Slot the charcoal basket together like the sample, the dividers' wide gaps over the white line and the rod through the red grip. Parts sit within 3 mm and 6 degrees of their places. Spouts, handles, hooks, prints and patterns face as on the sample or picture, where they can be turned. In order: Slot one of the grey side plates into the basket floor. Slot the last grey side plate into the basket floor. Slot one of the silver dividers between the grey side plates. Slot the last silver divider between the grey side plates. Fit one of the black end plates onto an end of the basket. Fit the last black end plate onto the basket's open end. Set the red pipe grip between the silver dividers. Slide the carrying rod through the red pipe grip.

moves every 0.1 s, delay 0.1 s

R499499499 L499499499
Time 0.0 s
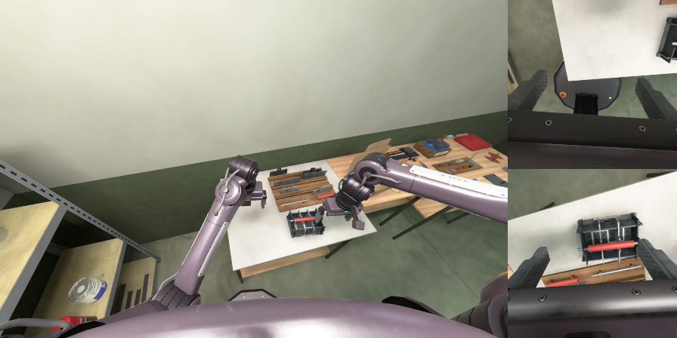C550 R575659318500600500400500493110e622562269 L492647324500600500600500507110e455625248

B500499504
B502495513
B504490527
B505486540
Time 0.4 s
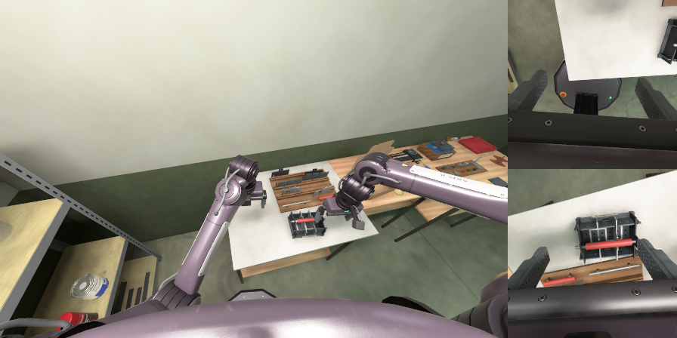C550 R575659318500600500400500493110e623562270 L493647325500600500600500507110e456625249

B506482551
B508478560
B509476567
B510475571
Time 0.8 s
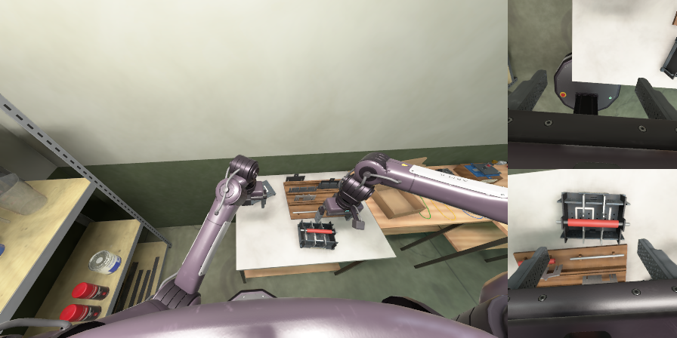C550 R575659318500600500400500493110e622562269 L493647325500600500600500507110e455625249

B511474574
B511474574
B510475570
B509477565
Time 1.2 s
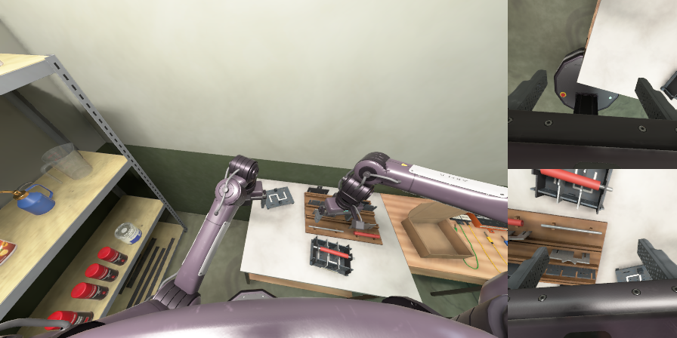C550 R575659318500600500400500493110e622562269 L492647324500600500600500507110e455625248

B508480558
B506484548
B504487536
B503491524
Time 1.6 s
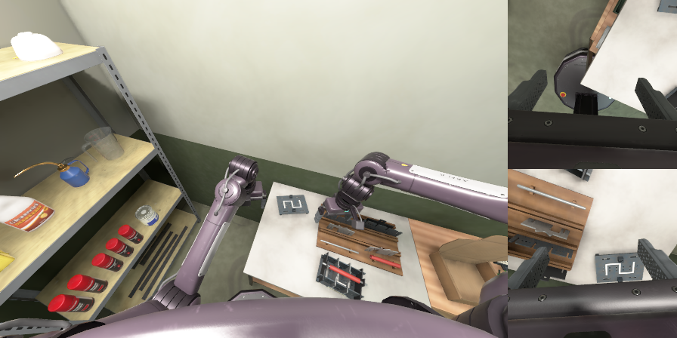C551 R575659318500600500400500493110e622562269 L492647324500600500600500507110e455625248

B501496511
hold
hold
hold
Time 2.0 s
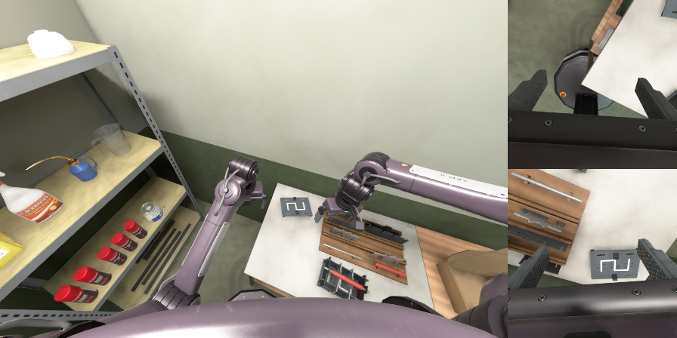C550 R575659318500600500400500493110e622562269 L492647324500600500600500507110e455625248

hold
hold
R500501499 L499501499
R499505499e499507501 L499505498e501506501
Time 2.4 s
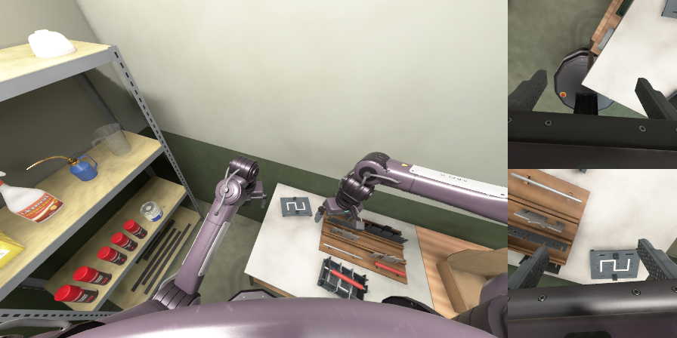C550 R575660318500600500400500493110e622562269 L492647324500600500600500507110e455625248

R499512499e499515501 L499513498e501514502
R499519499e499520502 L499520499e501519502
R499524499e499522502 L499525500e500520501
R499524499e499522502 L499524499e500520501
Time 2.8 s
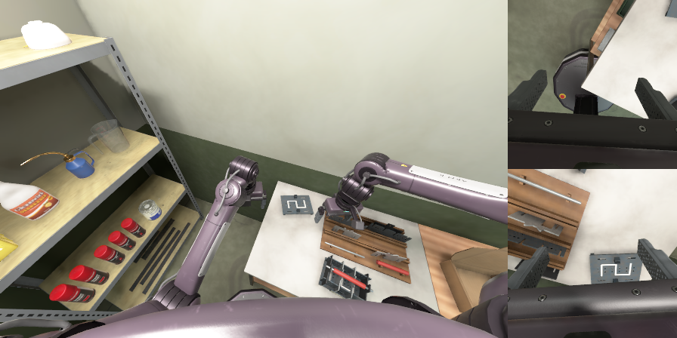C550 R575661318500600500400500493110e622563269 L492648325500600500600500508110e455625248

R499521499e499521502 L499521499e500520501
R499518499e499520501 L499518499e501519502
R499518499e499520501 L499518499e501519502
R499518499e499520501 L499519499e501519502
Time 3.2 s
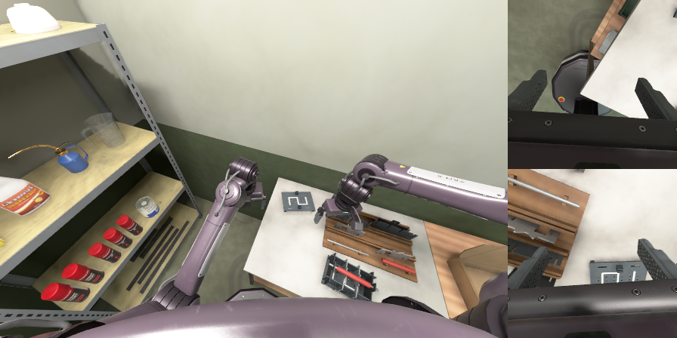C550 R575661318500600500400500493110e622563269 L492649324500600500600500507110e455625248

R499518499e499520501 L499518499e501519502
R499515499e500519501 L499515499e501519503
R499509499e500515500 L499509499e502515504
hold
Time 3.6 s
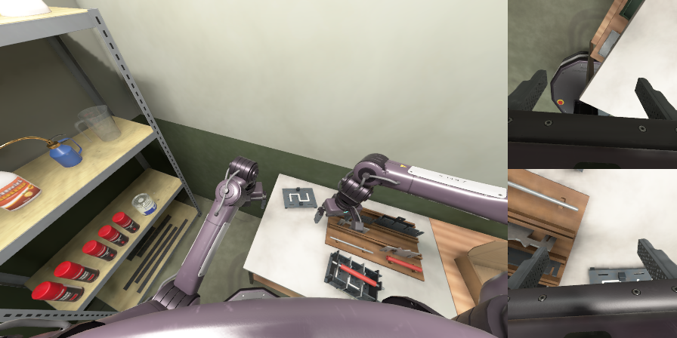C550 R575659318500600500400500493110e622562269 L492647324500600500600500507110e455625248

hold
hold
hold
hold
R507501502500497500460
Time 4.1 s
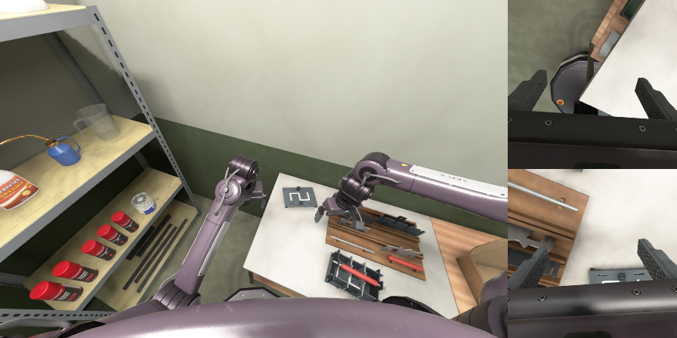C550 R575659318500600500400500493110e622562269 L492647324500600500600500507110e455625249

R515502505500493500460
R521502508500485500460
R525503510500477500500
R527503511500473500460
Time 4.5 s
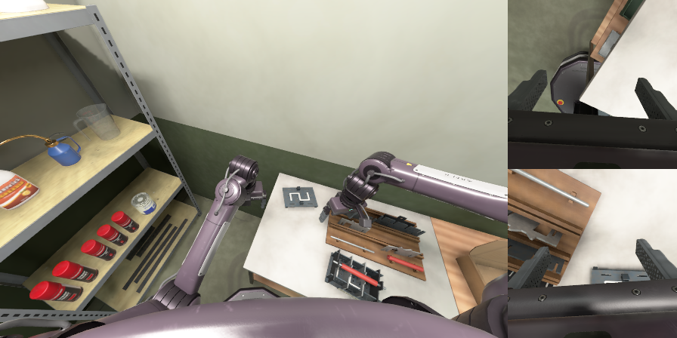C550 R582660321500600500403500476092e623562267 L492647324500600500600500507110e455625248

R528503512501471500460
R529504512501470499460
R529504511500470499468
R528505512500470500500
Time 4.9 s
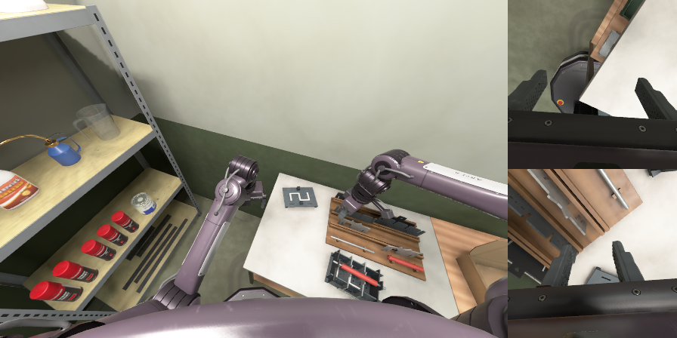C550 R595663327500600500423500437034e623561267 L492647324500600500600500507110e455625248

R528506512500471500500
R528507511501473499500
R526508510501477499500e496499508
R519508507500486500500
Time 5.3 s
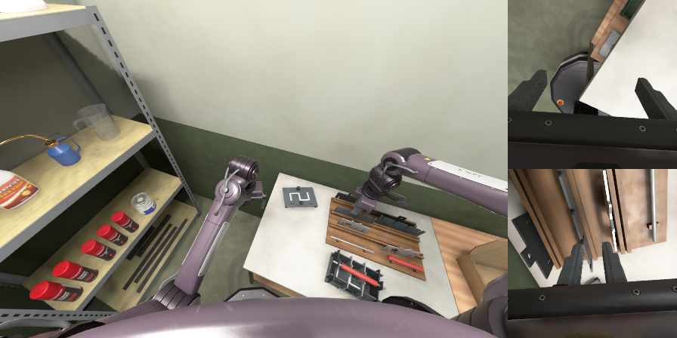C550 R608666332500600500455500411024e622562269 L492647324500600500600500507110e455625248

R510507505
R503504501
R501500499501500499500
hold
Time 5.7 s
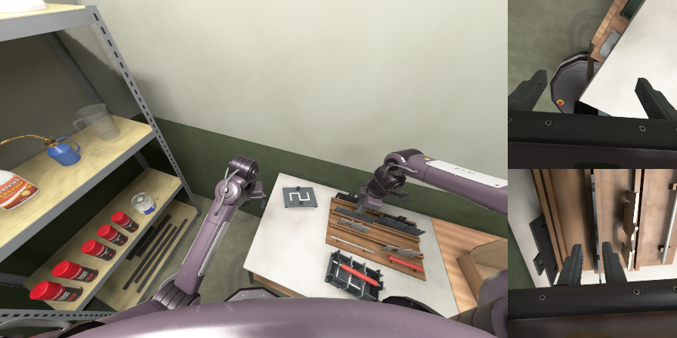C550 R612669334500600499463500407024e621562270 L492647324500600500600500507110e455625248

hold
hold
hold
R498499498
hold
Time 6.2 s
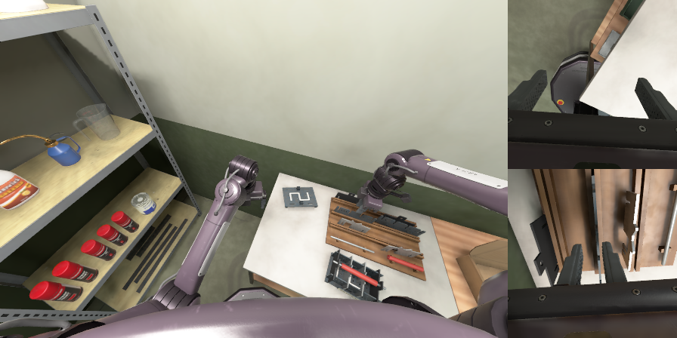C550 R612669334500600500463500407024e622562270 L492647324500600500600500507110e455625248

hold
hold
R498502497
R498507496
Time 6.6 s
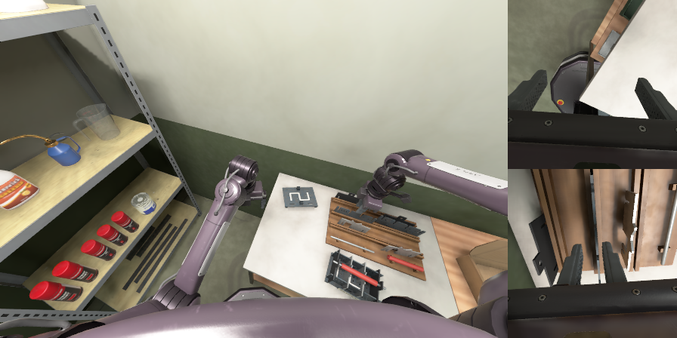C550 R612669334500600500463500407024e622562270 L492647324500600500600500507110e455625248

R498512495
R498516496
R498517498
R499514499
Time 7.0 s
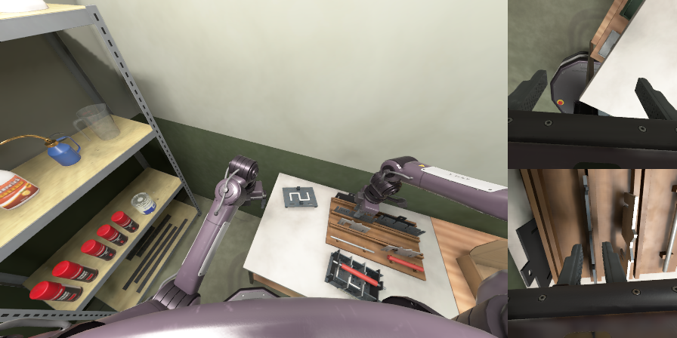C550 R611676332501600500463500407024e621565271 L492647324500600500600500507110e455625248

R499509499
R499505499500501500500
R499502499
R499500499500500500500
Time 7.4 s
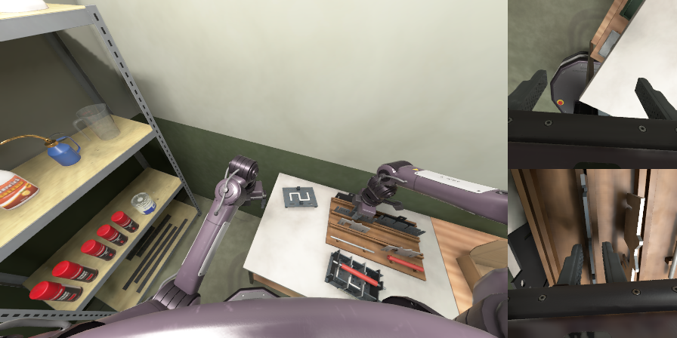C550 R611679332500600500462500407024e620566272 L492647324500600500600500507110e455625248

hold
hold
R500499499500500500477
hold
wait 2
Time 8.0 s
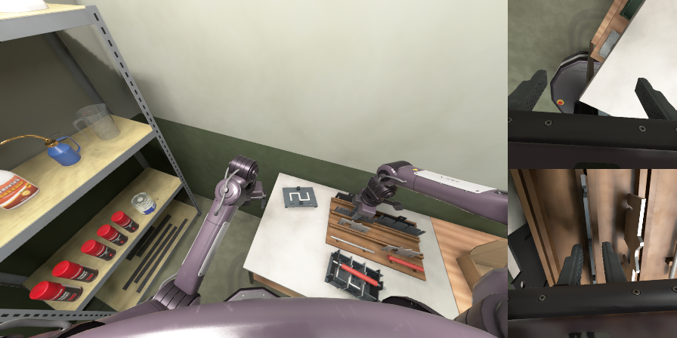C550 R611679332500600500462500407024e620566272 L492647324500600500600500507110e455625248

hold
hold
hold
hold
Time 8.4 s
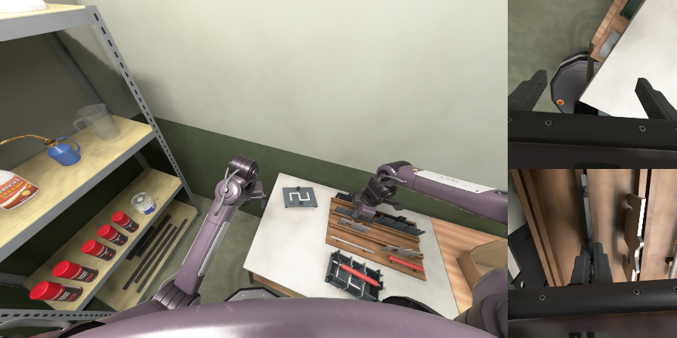C550 R611679332500600500462500407003e620566272 L492647324500600500600500507110e455625248

R499493499
R498486499
R495475500
R491465502500499500500
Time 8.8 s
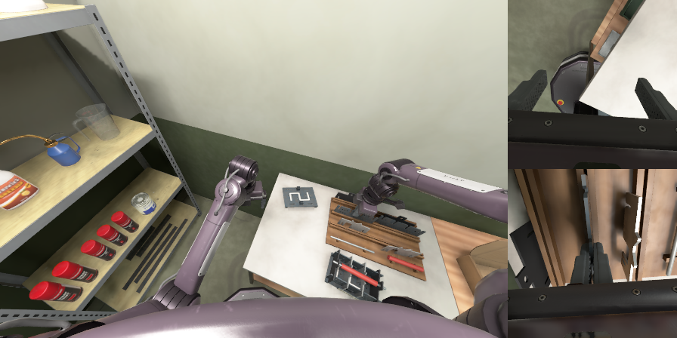C551 R610674332500600500462500407003e621564270 L492647324500600500600500507110e455625248

R480463506500498500500
R468467510500495500500
R459476513500492500500e490494519
R455485515500490500500
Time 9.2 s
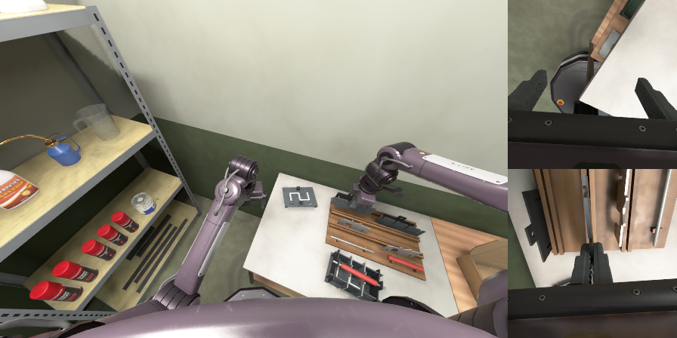C550 R598661337500600500469500405003e620561273 L492647324500600500600500507110e455625248

R453492515500488500500
R453496515500488500500
R453498515500489501500
R454502514500489501500
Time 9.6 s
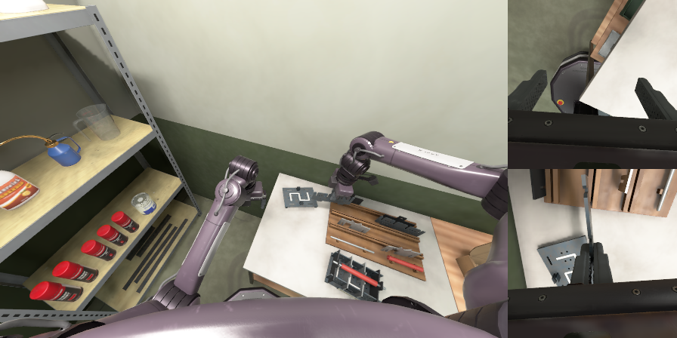C551 R578660344500600499487499401003e611562285 L492647324500600500600500507110e455625248

R454507514500488500500
R457512514501489500500e468508528
R466520511501493500500e471509522
R476524507
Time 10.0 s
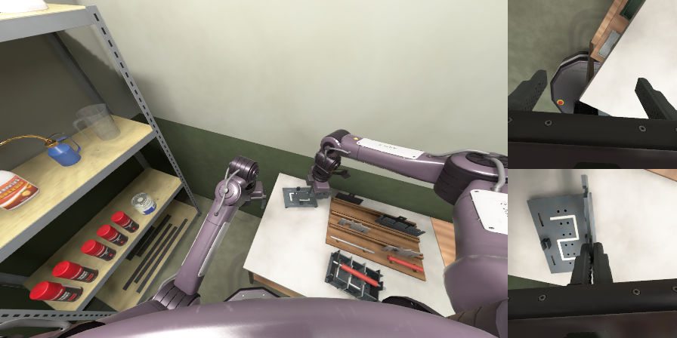C551 R560666350500600499502499400003e599565295 L493647324500600500600500507110e455625248

R488519502
R496511500
R499504499
hold
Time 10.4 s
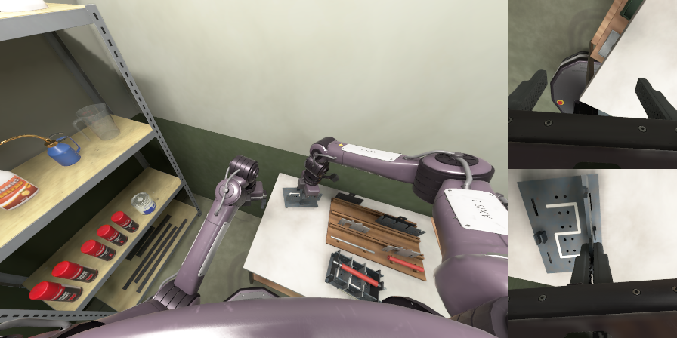C551 R557673351500600500502500400003e595569297 L493647324500600500600500507110e455625248

hold
hold
hold
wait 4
R500502499
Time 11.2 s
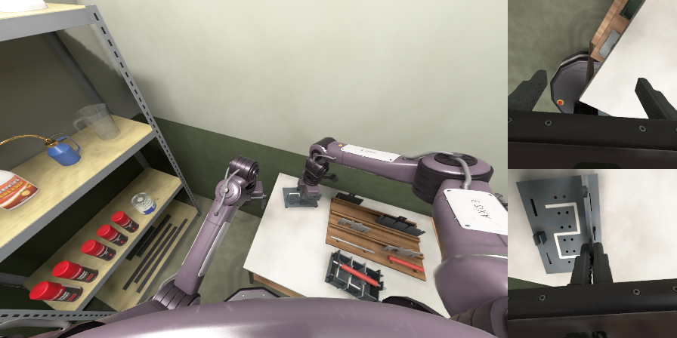C551 R557673351500600500502500400003e595569297 L493647324500600500600500507110e455625248

R501506499
R501508499
R500509499
R499508498
